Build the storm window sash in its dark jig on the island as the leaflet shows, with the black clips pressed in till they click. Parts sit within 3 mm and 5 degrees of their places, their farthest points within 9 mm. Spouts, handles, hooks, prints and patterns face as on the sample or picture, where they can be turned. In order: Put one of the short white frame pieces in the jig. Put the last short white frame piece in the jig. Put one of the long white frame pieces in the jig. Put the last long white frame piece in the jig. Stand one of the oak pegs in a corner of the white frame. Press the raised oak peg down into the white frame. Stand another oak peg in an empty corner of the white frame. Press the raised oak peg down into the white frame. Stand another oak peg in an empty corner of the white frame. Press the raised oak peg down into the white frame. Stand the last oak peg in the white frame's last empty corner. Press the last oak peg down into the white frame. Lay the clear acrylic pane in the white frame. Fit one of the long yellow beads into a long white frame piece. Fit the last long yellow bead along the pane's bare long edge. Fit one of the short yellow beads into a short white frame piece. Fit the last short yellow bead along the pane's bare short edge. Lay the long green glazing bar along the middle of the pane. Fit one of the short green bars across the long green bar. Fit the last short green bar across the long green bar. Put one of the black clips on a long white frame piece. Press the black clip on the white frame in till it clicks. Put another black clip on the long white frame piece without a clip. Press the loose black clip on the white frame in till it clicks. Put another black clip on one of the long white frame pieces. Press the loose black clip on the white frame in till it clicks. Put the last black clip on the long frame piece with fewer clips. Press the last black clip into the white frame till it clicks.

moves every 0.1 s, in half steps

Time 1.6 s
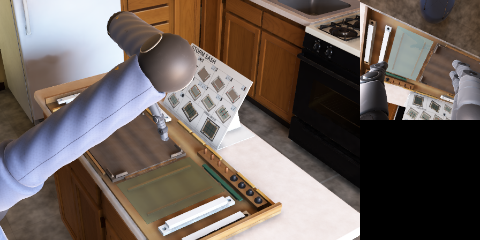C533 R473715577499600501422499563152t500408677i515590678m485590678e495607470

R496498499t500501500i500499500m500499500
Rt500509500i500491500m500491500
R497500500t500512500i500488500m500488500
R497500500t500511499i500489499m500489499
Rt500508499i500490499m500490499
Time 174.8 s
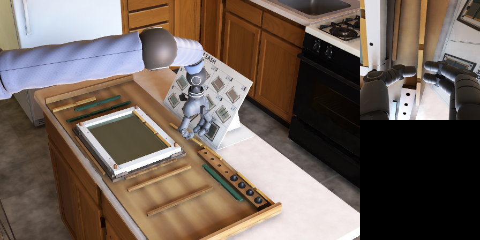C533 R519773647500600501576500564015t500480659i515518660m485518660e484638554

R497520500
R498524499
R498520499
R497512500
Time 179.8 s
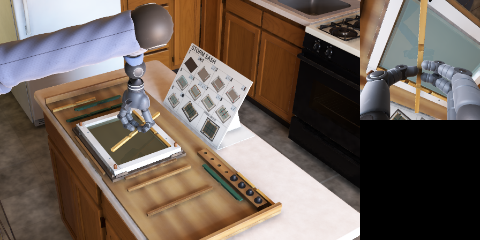C533 R462761638498600501413498549004t500485659i515512661m485512661e482618547

R459496495502464501500
R459496495500464500500
R459498495500464500500
R461498496499464502500
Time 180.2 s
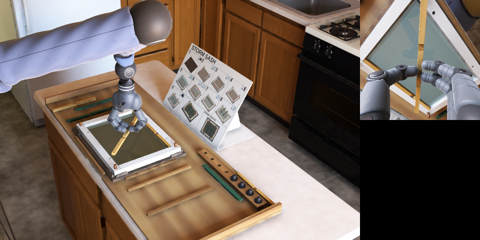C533 R453761637498600501403498523004t500485659i515512661m485512661e481616549

R461498496499464502500e495494516
R458496496500464500500e495488514
R459496495500464500500e496492512
R460498493500464500500e499498509
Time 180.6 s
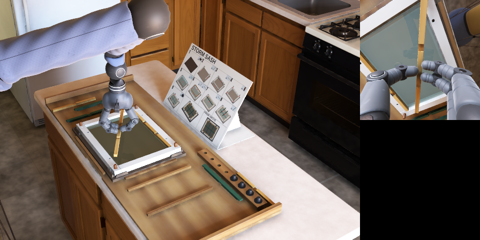C533 R445761636497600500400497495004t500485659i515512661m485512661e480614552

R459498495499464502500e507524500
R461502496499464502500e511536498
R464520496502468501500
R471534499500476500500
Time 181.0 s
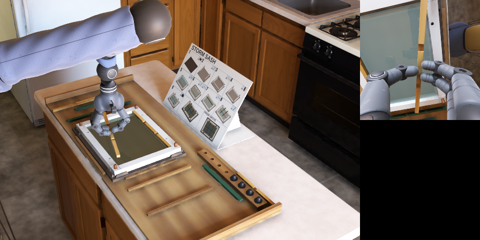C533 R437763634497600500405497468004t500485659i515512661m485512661e481619554

R481536499500486500500
R492526501
R496512499
hold
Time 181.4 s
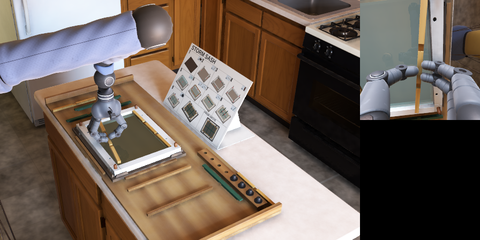C533 R434770634497600500407497462004t500485659i515512661m485512661e481623557

hold
hold
hold
R499498502
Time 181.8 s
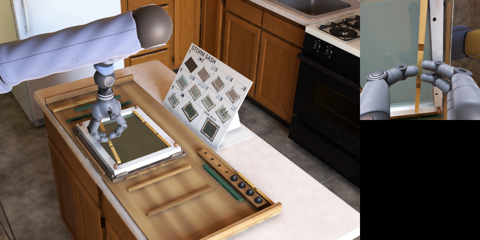C533 R434770634497600500407497462004t500485659i515512661m485512661e481623557

hold
hold
hold
R497502500500500497500
R496508502501500496500
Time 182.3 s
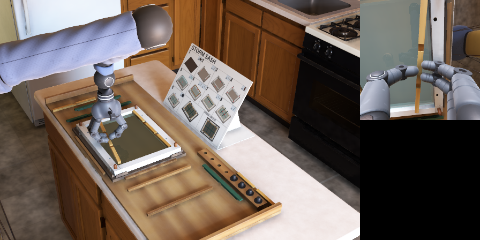C533 R435770634498600500407498462004t500485659i515512661m485512661e481623557

R488508499501494496500
R483506493501488498500e506524492
R477504488500482500500e511538481
R473502483500478500500e508528486
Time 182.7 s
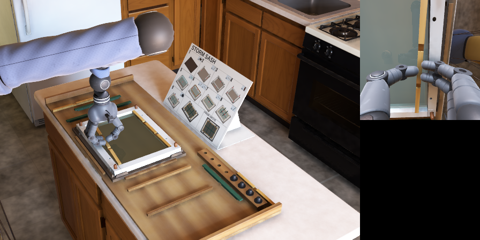C533 R431772632499600500412499453004t500485659i515512661m485512661e482628557

R475500487500484500500
R482500491500492500500
R488498496500496500500
hold
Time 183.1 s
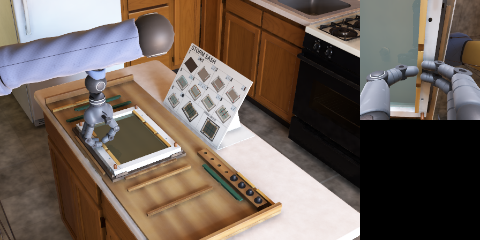C533 R428772631499600500415499447004t500485659i515512661m485512661e483629557

R497498500
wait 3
Rt500504498i500496498m500497498
Rt500499500i500499500m500499500
Rt500498500i500502500m500502500
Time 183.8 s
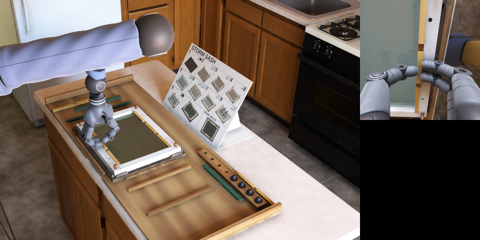C533 R428772630499600500415499447004t500485659i515512661m485512661e483629557

Rt500497500i500503500m500503500
Rt500495500i500506500m500506500
Ri500506500m500506500
Rt500498499
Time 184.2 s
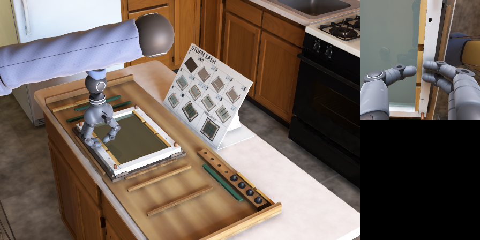C533 R428772630499600500415499447012t500481659i515516661m485516661e483629557

Ri500502499m500502499
hold
hold
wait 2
R497488500
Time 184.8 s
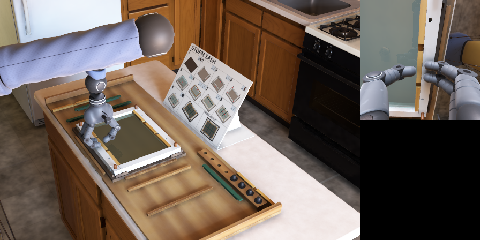C533 R428772631499600500415499447016t500480658i515519660m485519660e483629557

R495476506498502499500
R489474529498512499500
R484478553501524498500
R478486568500532500500
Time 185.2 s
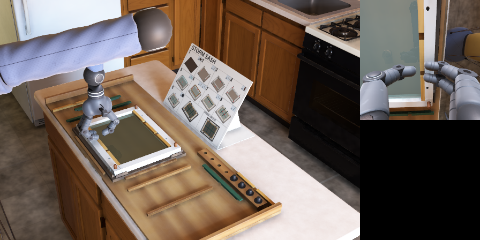C533 R426768638499600500409500458016t500480658i515519660m485519660e481627562

R476494574500536500500e485508561
R476498577501536498500e483510564
R476498577501536498500e483516564
R474498575500536500500e483516560
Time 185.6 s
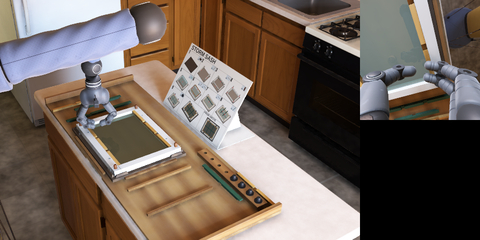C533 R421767655499600500401499486016t500480658i515519660m485519660e477629577

R473500574500536500500
R470500572501536498500
R466502570501536498500
R462504569503536500500
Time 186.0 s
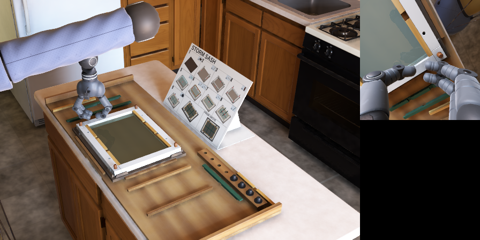C533 R414768671499600500401499514016t500480658i515519660m485519660e472634591

R460504568501536498500e475522558
R457504565501536498500e471522560
R454506563501536498500e470526558
R449508559500536500500e470530555
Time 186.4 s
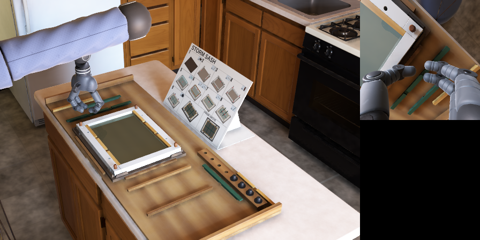C533 R407770684500600500408500538016t500480658i515519660m485519660e465639605

R447508558500536500500e463528557
R444510556501536498500
R443510555501536498500
R440510555503536500500
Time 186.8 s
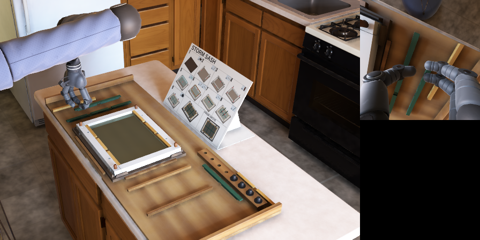C533 R395772697500600500422500563016t500480658i515519660m485519660e456645618

R439514552501534498500
R442512552500534500500e453518555
R447510548500532500500e447486555
R462506534501522498500e462484539
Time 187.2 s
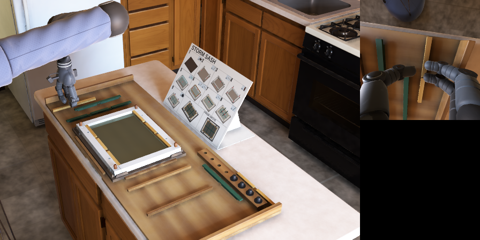C533 R381775709500600499443500582016t500480658i515519660m485519660e444647631

R476502519503514500500
R489500509
hold
hold
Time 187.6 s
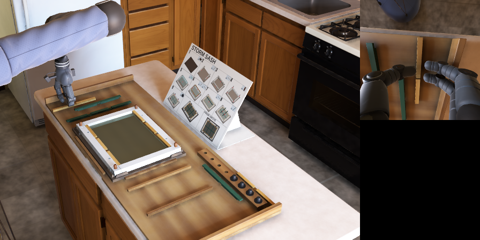C533 R380776711500600500446499584016t500480658i515519660m485519660e442648633

hold
hold
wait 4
R498500499
hold
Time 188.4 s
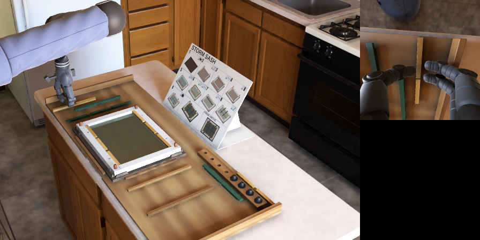C533 R379776711499600501446499584016t500480658i515519660m485519660e442648633

R498498499
hold
R498498499
R498500499
R500506497
R500512497
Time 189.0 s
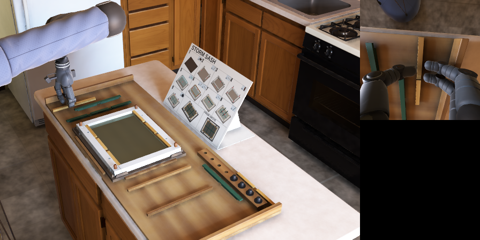C533 R380777711499600501446499584016t500480658i515519660m485519660e442648633

R498514499500498500500
R498512499
hold
R498500499
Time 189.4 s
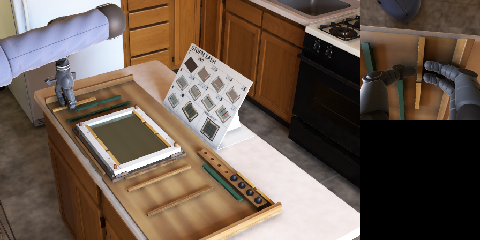C533 R380779711499600501446499584016t500480658i515519660m485519660e442650633

Rt500505500i500496500m500496500
Ri500495500m500495500
Rt500505500
Rt500504500i500495500m500495500
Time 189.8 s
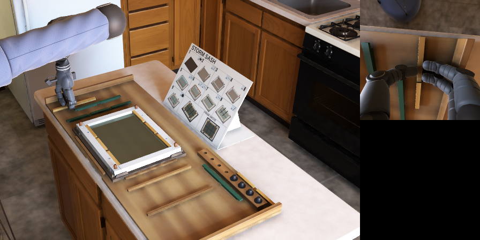C533 R380780711499600501446499584006t500485658i515514660m485514660e442650633

Ri500495500m500495500
Rt500498500i500500501m500500501
Rt500501498i500499499m500499499
Rt500502498i500499498
Rt500503499i500497499m500497499
Rt500503499i500497499m500497499
hold
Rt500504498i500496498m500497498
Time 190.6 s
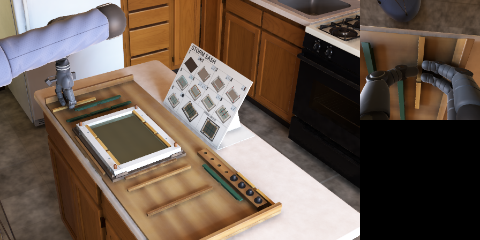C533 R380779711499600501446499584005t500485658i515513660m485513660e442650633

Rt500505498m500496498
R498498499t500505497
R498490499
R498476499t500506497i500495498m500495498
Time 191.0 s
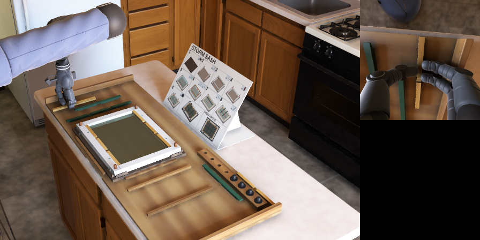C533 R380778710499600501445499584005t500485659i515513660m485513660e442650633

R504456495
R512442487500502500500t500507496i500494497m500494497e516460482
R534446468500506500500
R554460450500510500500
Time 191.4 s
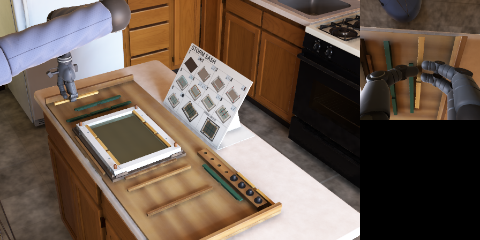C533 R384768707500600501447499585005t500485659i515513660m485513660e447642628

R568478438500510500500
R574492433500512500500e564494423
R574498433502512501500e558496421
R571500433502512501500e555498419
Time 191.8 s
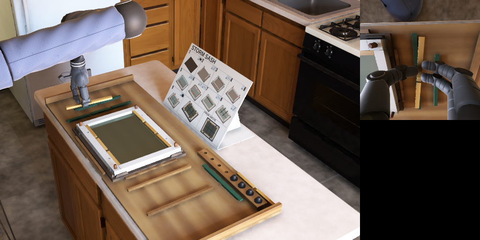C533 R400766693499600502455498589005t500485659i515513660m485513660e461640611

R571498433500512500500e553500417
R571496433500510500500e550496415
R571500433499510502500t500508495e547500413
R570502435499512502500e542504412
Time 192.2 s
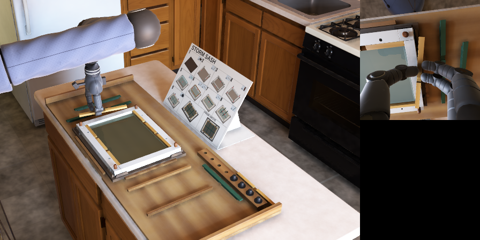C533 R417766678499600503463497593005t500485659i515513660m485513660e472639592

R560502445500510500500e532506429
R546508457500508500500e524508443
R525514476
R507520490
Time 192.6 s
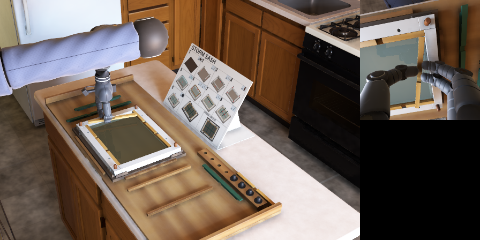C533 R428769668498600504469496595005t500485659i515513660m485513660e478640579

R499508502
R496500502500500497500
R497498500
hold
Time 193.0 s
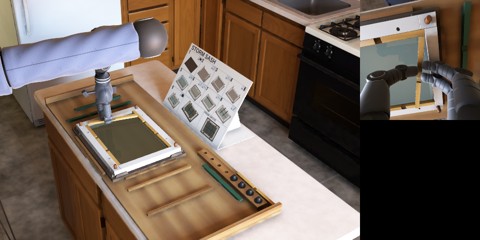C533 R428770668499600504469496595005t500485659i515513660m485513660e478641579

hold
R497496500
hold
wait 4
R496498502
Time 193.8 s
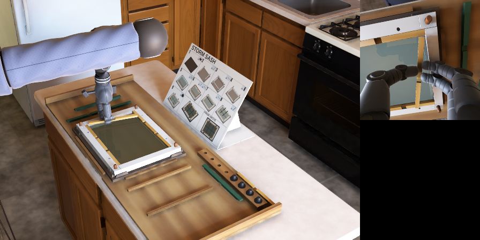C533 R428770668499600504469496595005t500485659i515513660m485513660e478641579

hold
hold
hold
R497498500496500499500
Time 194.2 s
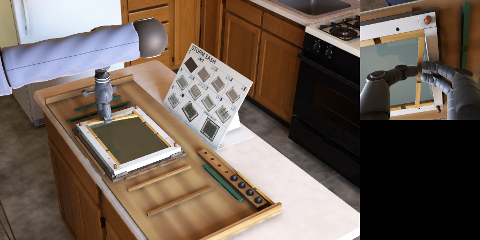C533 R428770668499600503469497595005t500485659i515513660m485513660e478641579

R496498502490500497500
R495504504488500496500
R495510504491500496500t500509494i500495498
R494510505495492496500
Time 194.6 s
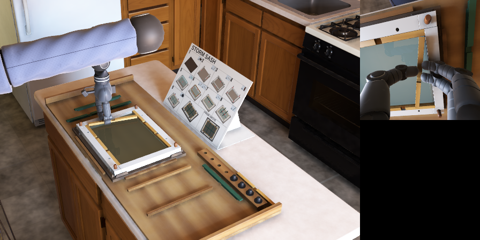C533 R428772669502600496468505595005t500486659i515513660m485513660e475641586

R491504509498482499500
R488500513498474499500
R487500515498470499500
R487500515500478500500e491494518
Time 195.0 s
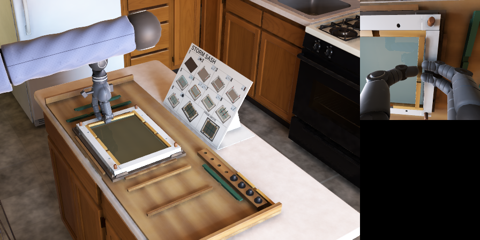C533 R426772671503600495450506586005t500486659i515513660m485513660e472640591

R491500513500488500500
R494500508
R496500502
hold
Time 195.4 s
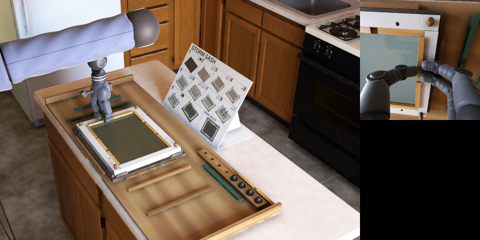C533 R425772672503600495447506585005t500485659i515512660m485512660e471639593

R496500502501500498500
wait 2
R496500502500500500500t500507496i500496499m500496499
Rt500502499i500499500m500499500
Rt500499500i500501500m500501500
Rt500498500i500503500m500503500
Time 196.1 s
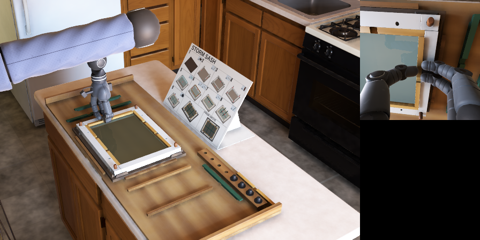C533 R425772672503600496447505584005t500484659i515512660m485512660e472639593

Rt500496500i500505500m500505500
Rt500495500i500506501m500506501
Ri500505501m500505501
Ri500505501m500505501
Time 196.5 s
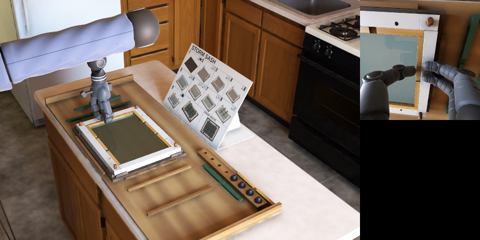C533 R425773673503600496447505585014t500480659i515516659m485516659e472639593

hold
Ri500504501m500504501
hold
hold
Ri500502502
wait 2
R497488500
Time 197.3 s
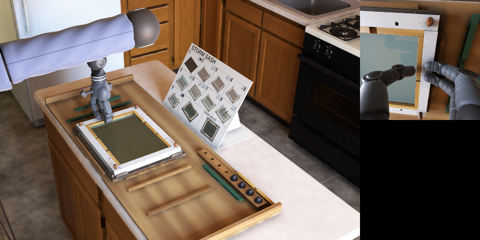C533 R425772673503600496447505585018t500479659i515519660m485520660e472639593

R498476499m500500502
R509458491500504500500t500501500i500499500m500499500
R523446482500510500500t500496499i500503499m500503499
R546456464499518502500t500487501i500512499m500512499
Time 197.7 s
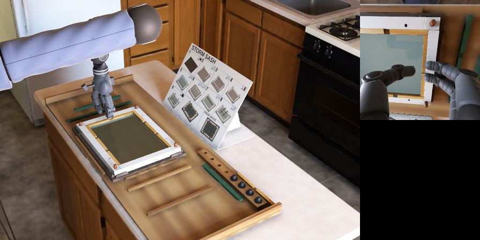C533 R429763670503600496451505587022t500477659i515521660m485521660e473634588

R569476449497526500500t500483504i500520508m500520508e529484427
R580490442497532500500t500482514i500519516m500519516e527496426
R583496441497532500500t500484516e521484431
R583498441497532500500i500507508m500507508e514470436
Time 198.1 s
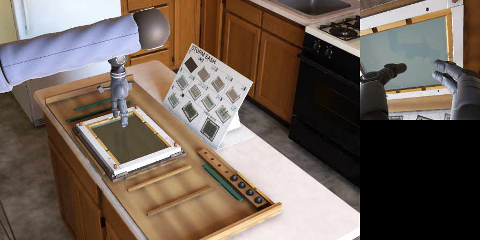C533 R448762657501600494473506596066t500454674i515543675m485543675e479631572

R581494443498532499500i500505504m500505504e515478432
R580496442498532499500i500504502e518496424
R581498440498530499500e517508426
R581498440497530500500t500499499e515510429
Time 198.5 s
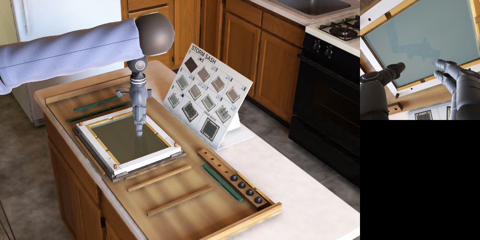C533 R467761644499600493497507600073t500452677i515547678m485548678e483628556

R581498440497532500500t500499500e511508434
R581498440498532499500e509510437
R583498441498532499500e508512439
R580496442498530499500e507514440
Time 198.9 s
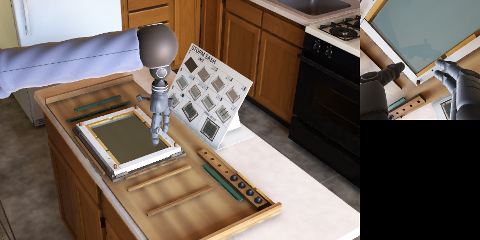C533 R486761630496600492522508597074t500451677i515547678m485548678e485629540

R580496442498530499500e504512451
R583498441498532499500e503512452
R583498441498532499500e502512457
R581498440497532500500e501512461
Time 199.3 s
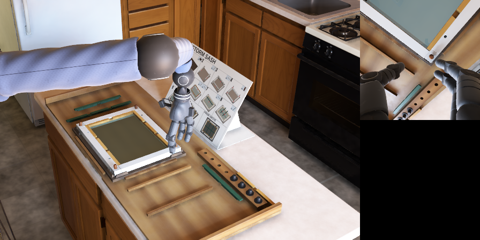C533 R505761617494600493545509589074t500451677i515547678m485548678e486631528

R581496440497532500500e501512468
R581496440498530499500e501516468
R581496443497530498500e501514476
R581496440497532498500e500514483
